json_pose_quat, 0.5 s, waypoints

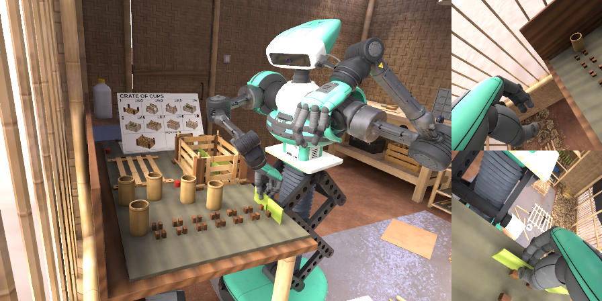R 298 171 62, 3 0 -100, -100 6 -3, 1, tips 15 39 124, 21 54 121, 4 55 126, -10 40 66, -21 39 60. L 385 406 335, 0 0 -100, -100 1 0, 24, tips 15 -27 125, 23 -67 125, 6 -66 125, -10 -40 66, -21 -39 59. Base. Camera 870 859 512, -48 -81 -32, -87 49 8
{"right": {"position": [0.298, 0.171, 0.062], "rotation": [0.011, -0.687, 0.726, -0.013], "gripper": 0.001, "thumb": [0.015, 0.039, 0.124], "index": [0.021, 0.054, 0.121], "middle": [0.004, 0.055, 0.126], "ring": [-0.010, 0.040, 0.066], "little": [-0.021, 0.039, 0.060]}, "left": {"position": [0.385, 0.406, 0.335], "rotation": [0.000, 0.703, -0.712, -0.002], "gripper": 0.024, "thumb": [0.015, -0.027, 0.125], "index": [0.023, -0.067, 0.125], "middle": [0.006, -0.066, 0.125], "ring": [-0.010, -0.040, 0.066], "little": [-0.021, -0.039, 0.059]}, "base": [0.000, 0.000, 0.000]}

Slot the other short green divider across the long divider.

{"right": {"position": [0.298, 0.164, 0.125], "rotation": [0.012, -0.675, 0.737, -0.013], "gripper": 0.000, "thumb": [0.015, 0.055, 0.117], "index": [0.021, 0.047, 0.118], "middle": [0.004, 0.049, 0.123], "little": [-0.021, 0.040, 0.060]}, "left": {"index": [0.023, -0.066, 0.125]}}
